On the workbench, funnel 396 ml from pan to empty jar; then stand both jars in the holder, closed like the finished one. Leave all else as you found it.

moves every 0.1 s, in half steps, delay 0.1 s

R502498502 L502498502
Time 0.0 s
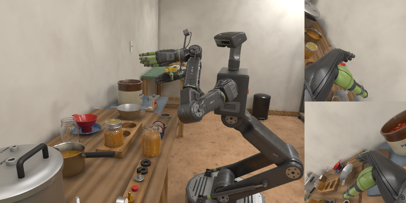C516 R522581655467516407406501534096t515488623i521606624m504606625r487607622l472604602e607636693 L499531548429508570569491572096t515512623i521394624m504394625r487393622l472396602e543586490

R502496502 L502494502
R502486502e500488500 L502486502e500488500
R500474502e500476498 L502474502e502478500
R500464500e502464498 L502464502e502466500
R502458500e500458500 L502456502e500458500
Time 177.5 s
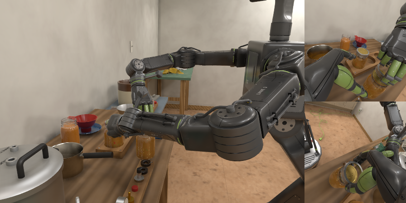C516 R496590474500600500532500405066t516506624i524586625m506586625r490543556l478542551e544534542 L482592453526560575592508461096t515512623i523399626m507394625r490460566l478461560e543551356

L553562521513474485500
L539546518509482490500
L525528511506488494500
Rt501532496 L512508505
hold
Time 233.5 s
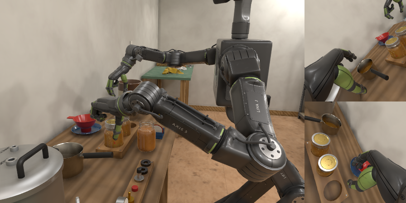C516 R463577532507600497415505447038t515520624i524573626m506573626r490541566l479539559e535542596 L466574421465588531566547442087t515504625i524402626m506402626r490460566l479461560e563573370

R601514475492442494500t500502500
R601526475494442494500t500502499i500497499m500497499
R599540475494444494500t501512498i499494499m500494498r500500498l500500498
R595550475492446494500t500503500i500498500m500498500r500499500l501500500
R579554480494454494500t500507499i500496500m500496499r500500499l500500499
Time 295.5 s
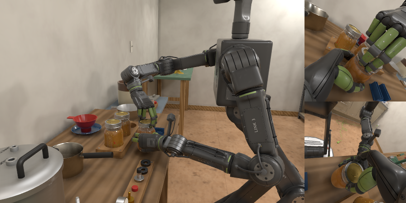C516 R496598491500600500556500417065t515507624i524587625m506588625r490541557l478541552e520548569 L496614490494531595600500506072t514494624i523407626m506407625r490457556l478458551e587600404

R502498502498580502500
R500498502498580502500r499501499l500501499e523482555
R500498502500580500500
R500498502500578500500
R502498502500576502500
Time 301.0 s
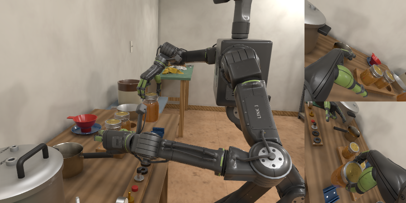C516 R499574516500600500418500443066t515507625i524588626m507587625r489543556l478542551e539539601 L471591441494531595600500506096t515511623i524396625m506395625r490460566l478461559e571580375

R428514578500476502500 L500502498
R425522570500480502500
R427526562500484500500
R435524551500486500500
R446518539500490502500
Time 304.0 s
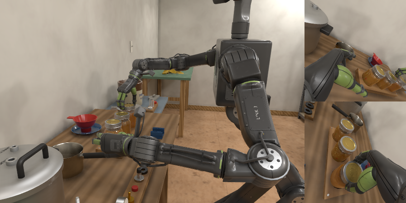C516 R471596540500600501434501425066t516507625i524587626m507587626r489543556l478542551e546548605 L470592440494531595600500506096t515511623i524396625m506395625r490460566l478461559e571581376

R502504500
R502500500
hold
hold
R504502500t500521499i499490500m500491499
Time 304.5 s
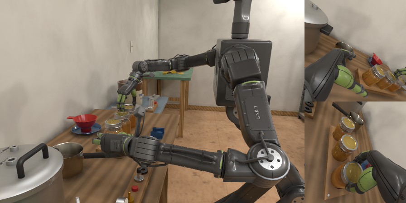C516 R471597540499600501434501425066t516507625i524587626m507587626r489543556l478542551e546549604 L470592440494531595600500506096t515511623i524396625m506395625r490460566l478461559e571581376

Rt500502500i500499500m500499500
Rt501498500i500502500m500502500
Rt501497500i500505500m500504500
Rt501491500i500510500m500509500r500499502l500499501
Rt501489499i500510500m500511500r500499504l500499502
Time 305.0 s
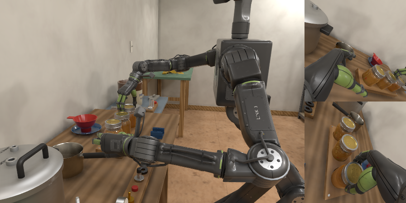C516 R471598540500600501434501425074t515502625i524591626m506590626r489543556l478542551e546549604 L470592440494531595600500506096t515511623i524396625m506395625r490460566l478461559e570581376

Rt500493500i500505500m500507500l501498505
Rt500499500r500499506l501499503
Rl501499505
Rt500502500r500499505l501499504
Rr500500502l501499503
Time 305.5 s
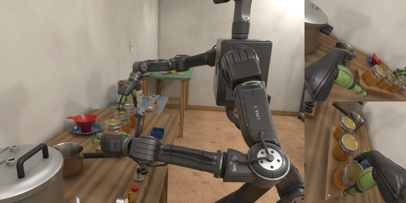C516 R471598539500600501434501425089t516495625i524598626m506599626r490541564l478540557e546549604 L470592440494531595600500506096t515511623i524396625m506395625r490460566l478461559e570581376

Rr500500502
Rl500500501
R502486502
R502466502
R506440500
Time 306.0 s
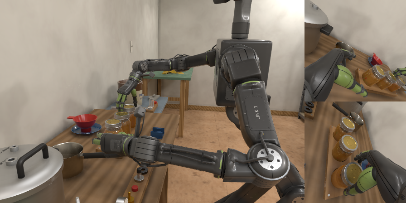C516 R471596540500600501434501425089t516495624i524598626m506599626r490541566l479539559e546549604 L470592440494531595600500506096t515511623i524396625m506395625r490460566l478461559e570581376

R516416497
R534402494
R558400491e519454523
R575410488e527458527
R581432486e529470525
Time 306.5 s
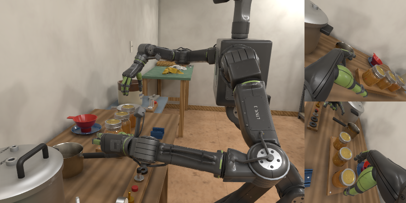C516 R480573538499600501434501425089t515495624i524598626m506599626r490541566l478539559e548540608 L470592440494531595600500506096t515511623i524396625m506395625r490460566l478461559e571581376

R575460486498500500500e527480519 L502498502
R558486489
R540502494
hold
hold
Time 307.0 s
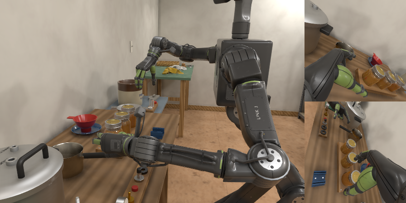C516 R496566535499600501434500425089t515495624i524598626m506599626r490541566l478539559e555535613 L470592440494531595600500506096t515511623i524396625m506395625r490460566l478461559e570581376

hold
hold
hold
hold
hold
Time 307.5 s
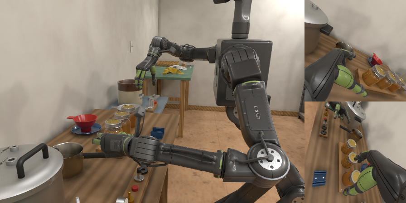C516 R495566535499600501434500425089t515495624i524598626m506599626r490541566l478539559e555535613 L470592440494531595600500506096t515511623i524396625m506395625r490460566l478461559e570581376

hold
hold
hold
R504498500
hold
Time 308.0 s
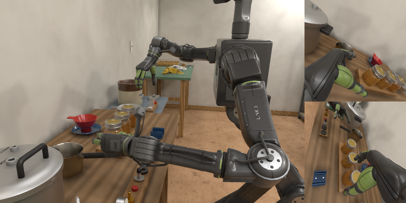C516 R495566535499600501434500425089t515495624i524598626m506599626r490541566l478539559e555535613 L470592440494531595600500506096t515511623i524396625m506395625r490460566l478461559e570581376

hold
hold
hold
hold
hold
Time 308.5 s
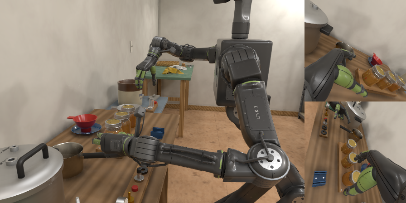C516 R496566535499600501434500425089t515495624i524598626m506599626r490541566l478539559e555535613 L470592440494531595600500506096t515511623i524396625m506395625r490460566l478461559e570581376

done
